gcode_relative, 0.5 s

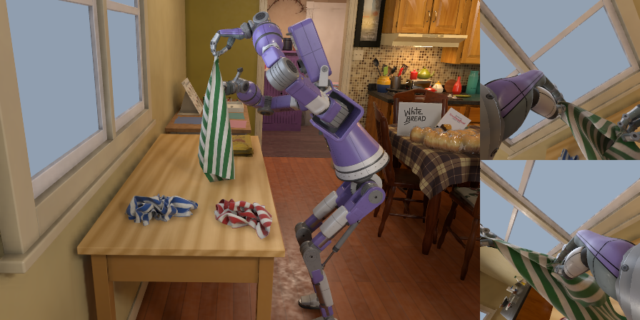R 555 13 1211, -1 100 -9, 100 1 -1, 0, tips 15 42 123, 21 55 125, 4 54 124, -13 50 122. L 554 95 1372, 47 0 -88, -88 -1 -47, 0, tips 16 -43 123, 21 -56 125, 5 -54 124, -12 -51 122. Base. Camera 471 1793 1450, -1 -95 -30, -100 1 2

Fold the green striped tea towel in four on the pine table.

T1 G91 G1 X0.1 Y0.0 Z-1.0 A0.0 B-0.5 C0.0 S16.5
T1 M100 (thumb) -2.0 -19.1 4.6
T1 M100 (index) 0.2 13.8 2.8
T1 M100 (middle) -0.3 9.8 1.9
T1 M100 (ring) 0.0 10.4 -0.1
